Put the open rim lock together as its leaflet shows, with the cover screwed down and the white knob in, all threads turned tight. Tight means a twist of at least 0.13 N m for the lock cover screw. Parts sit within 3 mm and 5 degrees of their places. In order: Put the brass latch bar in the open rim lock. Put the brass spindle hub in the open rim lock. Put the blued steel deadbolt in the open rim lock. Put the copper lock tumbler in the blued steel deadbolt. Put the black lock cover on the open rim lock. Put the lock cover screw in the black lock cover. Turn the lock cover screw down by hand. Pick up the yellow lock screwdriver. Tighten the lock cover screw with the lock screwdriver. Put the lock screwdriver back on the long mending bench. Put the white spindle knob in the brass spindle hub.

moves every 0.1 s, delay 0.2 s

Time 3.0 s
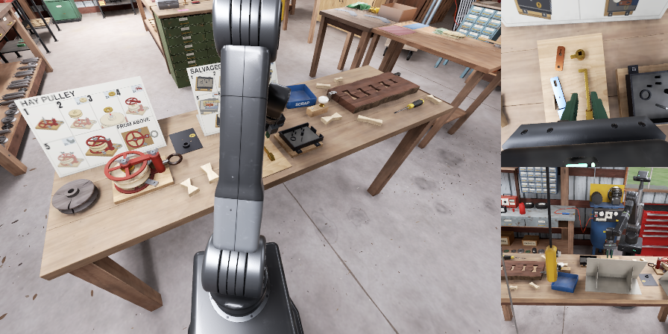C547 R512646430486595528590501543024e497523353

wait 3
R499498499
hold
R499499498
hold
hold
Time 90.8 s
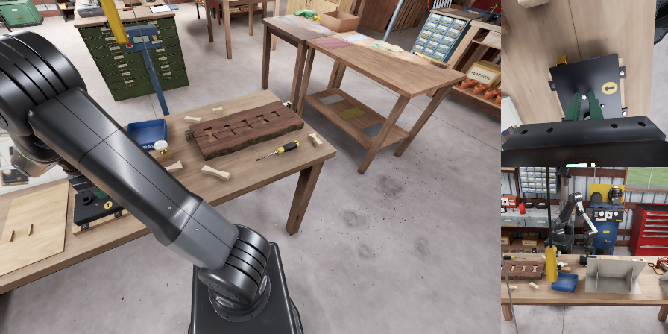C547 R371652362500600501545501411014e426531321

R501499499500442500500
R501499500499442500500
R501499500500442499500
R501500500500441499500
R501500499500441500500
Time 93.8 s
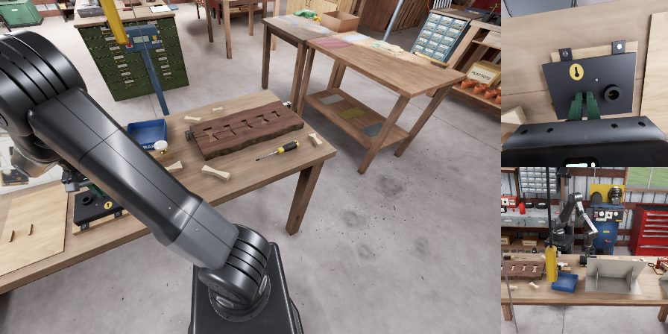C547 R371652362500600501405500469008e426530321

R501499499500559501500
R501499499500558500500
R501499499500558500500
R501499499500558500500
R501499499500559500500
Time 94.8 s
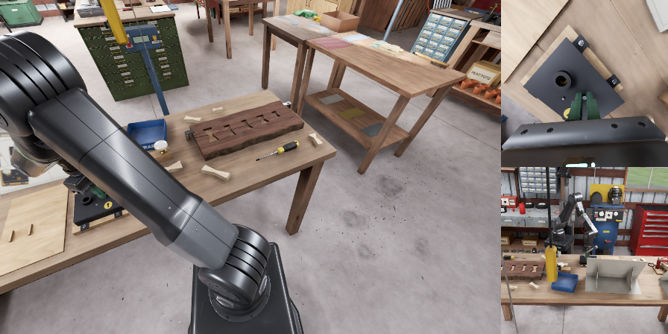C547 R371652362500600500531499595008e426531321

R501499499500558501500
R501499499500558501500
R501499499500559501500
R501499499500559501500
R501499499500558501500
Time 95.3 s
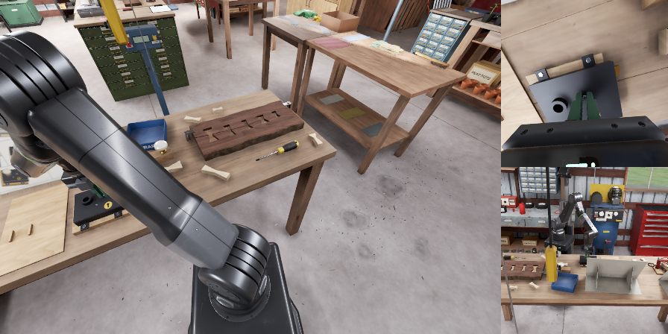C547 R371652362500600501599499516008e426531321

R501499499500558500500
R501499499500558500500
R501499499500558501500
R501499499501559501500
R501499499500555500510
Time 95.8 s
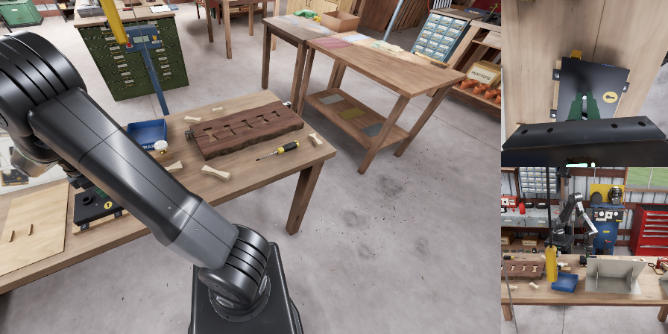C547 R371652362501600500559500419008e426531321

R501499499500534500507
hold
hold
R501499500500500500500
hold
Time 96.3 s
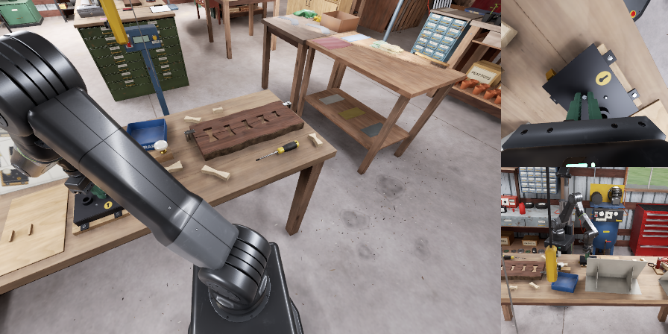C547 R371652362501600500489501401018e426531321

hold
hold
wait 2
R501500499500476500500
R501500499500451500500
R501499500500442500500
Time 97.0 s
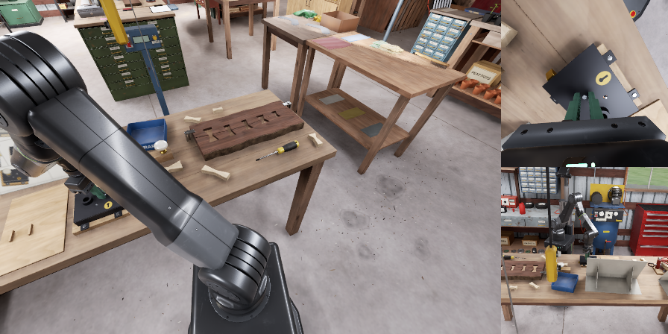C547 R371652362501600500488501401015e426531321

R501499500500441500500
R501499500500441500500
R501499499500441500500
R501499499500441499500
R501499500500441499500
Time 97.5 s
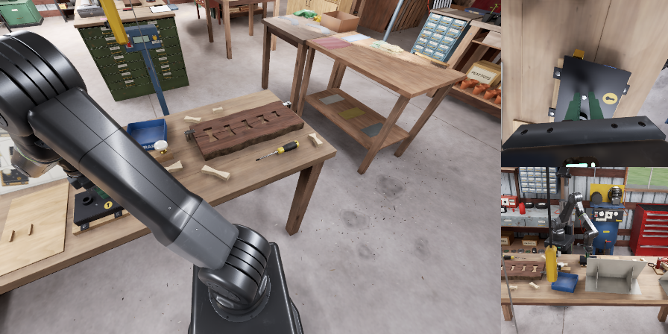C547 R371652362500600501579500438015e426531321

R501499500499441500500
R501499500499442500500
R501499500500442500500
R500500499500441499500
R501500499500441499500
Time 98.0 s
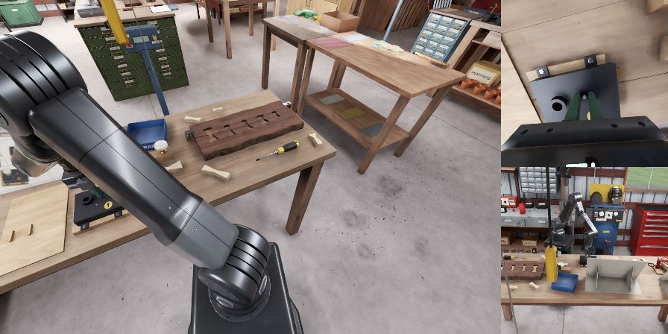C547 R371652362500600500590500543015e426531321

R501499499500441500500
R502499500500441500500
R501499500500441500500
R501499500500441500500
R501499499500442500500
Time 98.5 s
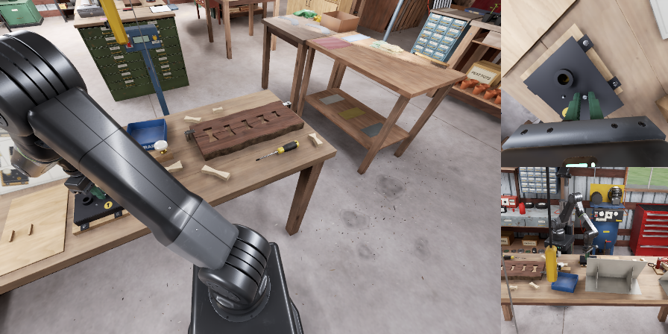C547 R371652362500600501501499600015e426531321

R501499499500442499500
R500499500500441499500
R500500500500441500500
R501500500500441500500
R502499499500441500500
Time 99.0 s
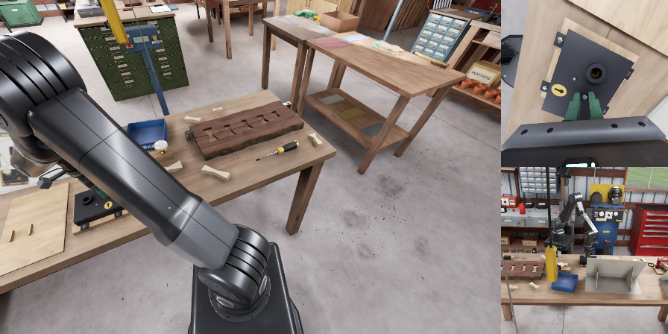C547 R371652362501600501411500546015e425531321

R501499499500445500485
R501499500500466500500
R501499500500488500500
hold
hold
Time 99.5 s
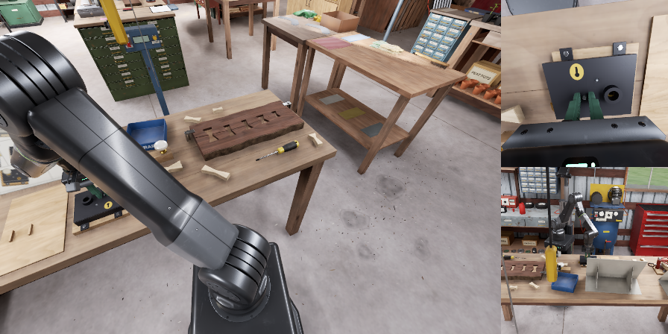C547 R371652362500600501411501454015e426531321

hold
R501499499500504500500
R501499499500525500500
R501499499500547501500
R501499499500557501500
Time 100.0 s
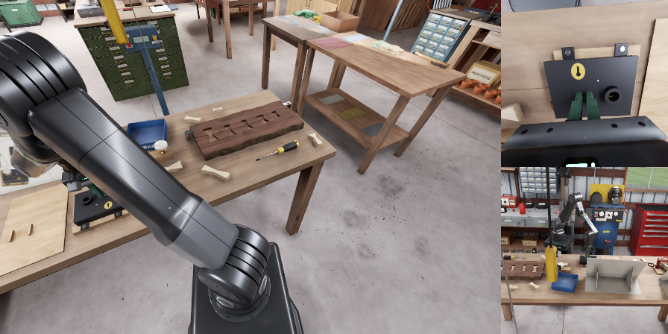C547 R371652362501600501411501454007e426531321

R501499499500559500500
R501499499500559500500
R501499499500559501500
R501499499500559501500
R501499499500559500500
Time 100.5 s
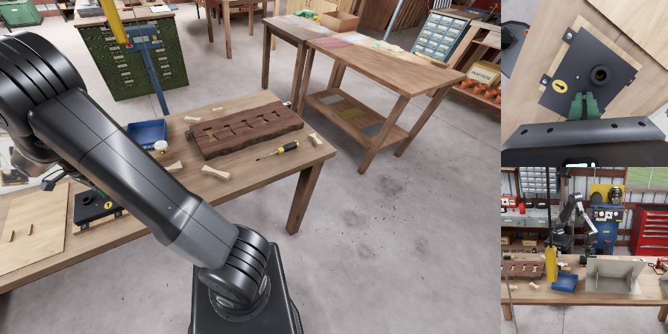C547 R371652362501600501414500551007e426531321

R501499499500559500500
R501499499500559500500
R501499499500559501500
R501499499500559501500
R501499499500559501500
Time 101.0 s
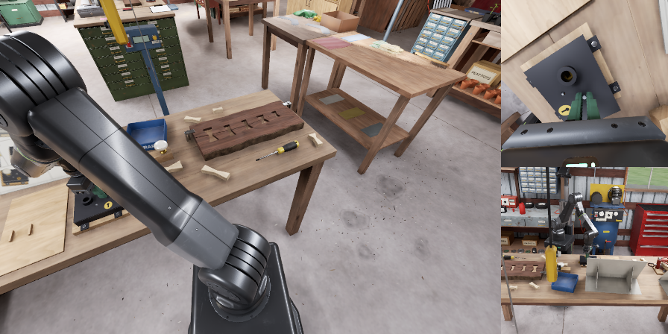C547 R371652362501600501507499600007e426531321

R501499499500559500500
R501499499500558500500
R501499499500558501500
R501499499500559501500
R501499499500559501500
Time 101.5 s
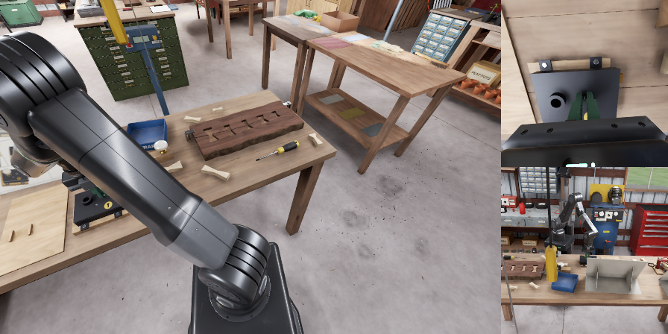C547 R371652362501600501592499538007e426531321

R501499499500559500500
R501499499500559500500
R501499499500559501500
R501499499501559501500
R501499500500559500500
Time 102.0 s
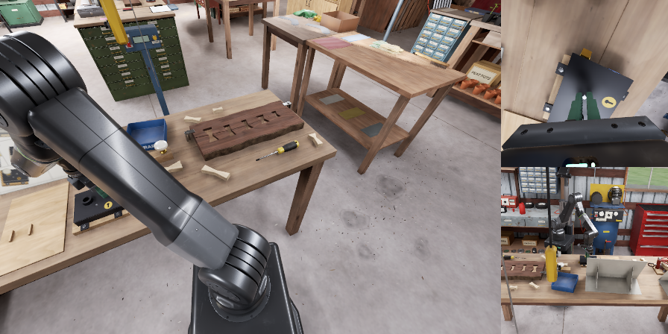C547 R371652362501600500576500434008e426531321

R501499499500555500510
R501499499500535500507
hold
R501499500500502500500
hold
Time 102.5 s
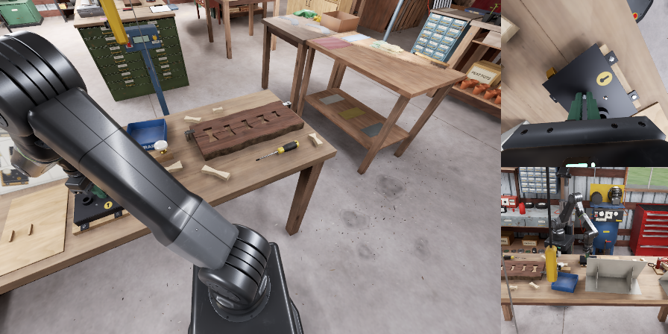C547 R371652362501600500490500401016e426531321

hold
hold
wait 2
R501489499
R502478499
R504467500501498501500
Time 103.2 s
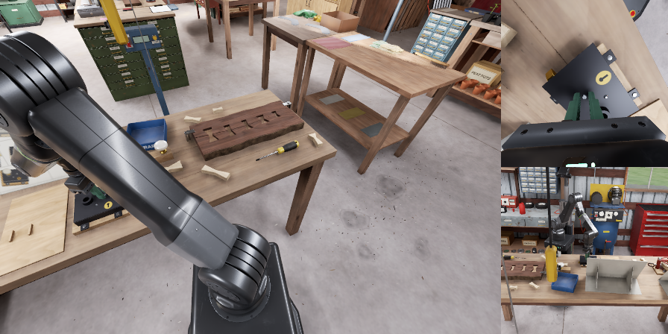C547 R371652362501600500488500401015e426531321

R509463503501495501533
R525471511503485502500
R542484519506474502500
R552493523508468502500
R553497523508466502500
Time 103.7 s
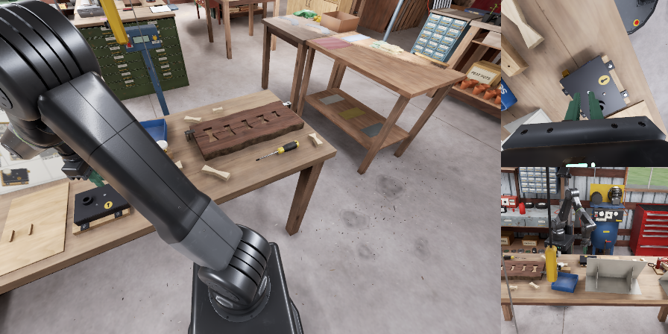C547 R379637366498600504505504400015e436523318

R553498523508466501500
R553498524509467500500
R554497524510467499500
R554498523510467497500
R555498523510467495500
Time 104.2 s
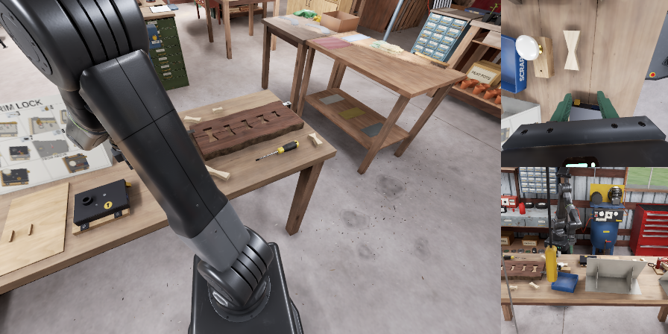C547 R407635379489598516562519424048e454514318

R555498523509467493500
R555498523508467492500
R555499523508468490500
R555499523507468489500
R555500523506468488500
